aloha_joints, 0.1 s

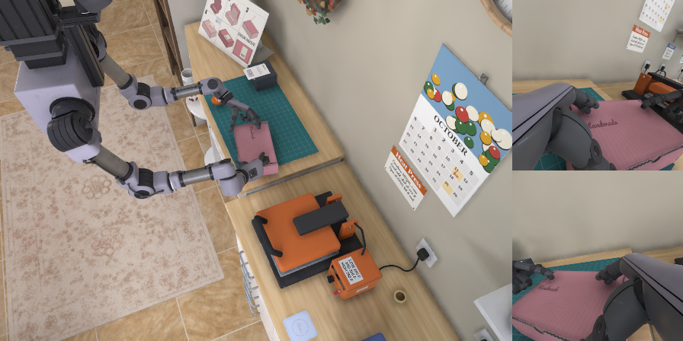R joints 17 1 81 53 -59 -1, 582 -97 95, -2 78 -62, 99 9 7, 96, tips 15 -14 122, 26 104 125, 5 109 125, -11 40 66, -27 38 60. L joints 16 -2 81 50 -58 0, 582 75 95, -2 -78 -62, -99 8 -8, 96, tips 15 14 122, 26 -106 124, 5 -109 125, -11 -40 66, -27 -38 59. Torso joints 710. Base. Camera 481 -1073 1497, 7 55 -83, 99 -16 -3
[0.285, -0.038, 1.416, 0.869, -1.020, -0.008, 1.00, 0.015, 0.014, 0.122, 0.026, -0.106, 0.124, 0.005, -0.109, 0.125, -0.011, -0.040, 0.066, -0.027, -0.038, 0.059, 0.290, 0.014, 1.411, 0.927, -1.030, -0.013, 1.00, 0.015, -0.014, 0.122, 0.026, 0.104, 0.125, 0.005, 0.109, 0.125, -0.011, 0.040, 0.066, -0.027, 0.038, 0.060, 0.710, 0.000, 0.000, 0.000]

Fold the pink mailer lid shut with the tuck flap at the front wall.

[0.295, -0.039, 1.405, 0.847, -1.055, 0.045, 1.00, 0.015, 0.012, 0.123, 0.026, -0.105, 0.124, 0.005, -0.106, 0.125, -0.011, -0.040, 0.066, -0.027, -0.038, 0.059, 0.297, 0.011, 1.403, 0.902, -1.062, 0.036, 1.00, 0.016, -0.012, 0.123, 0.026, 0.105, 0.125, 0.005, 0.107, 0.126, -0.012, 0.040, 0.065, -0.027, 0.038, 0.059, 0.709, 0.000, 0.000, 0.000]
